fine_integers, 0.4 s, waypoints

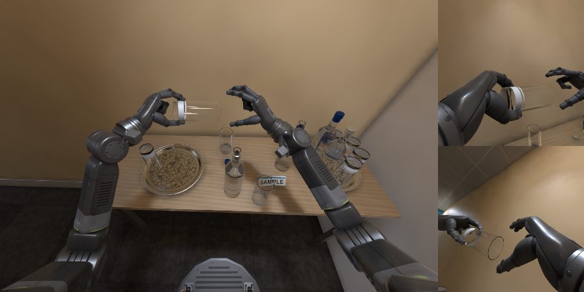R 524 -45 387, 38 90 -23, 32 10 94, 92, tips 15 -7 125, 24 100 125, 6 100 125, -10 40 66, -22 39 60. L 508 120 393, 51 -70 -49, -71 -2 -70, 53, tips 15 -11 124, 23 -79 125, 6 -80 125, -10 -43 56, -22 -41 51. Base. Head 0 47. Camera 76 -1 699, 67 0 -74, 0 -100 0
52443,-4518,38650,7749,22618,18941,9229,1550,-703,12460,2375,10005,12515,644,10048,12538,-1002,3993,6609,-2164,3869,5956,50761,12018,39273,15985,-21942,15800,5318,1525,-1106,12448,2329,-7884,12544,609,-7963,12509,-979,-4314,5572,-2196,-4146,5082,0,0,0,-11,8208

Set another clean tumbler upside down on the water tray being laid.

51569,-6480,37435,6398,24309,15150,9222,1560,-795,12393,2381,10010,12512,648,9990,12538,-1008,3992,6613,-2100,3880,5896,49927,15581,36040,16436,-24865,12945,3852,2147,-6008,10748,2178,-5264,11911,593,-5564,11781,-989,-4338,5557,-2162,-4147,5080,3,-22,-1,1,8204
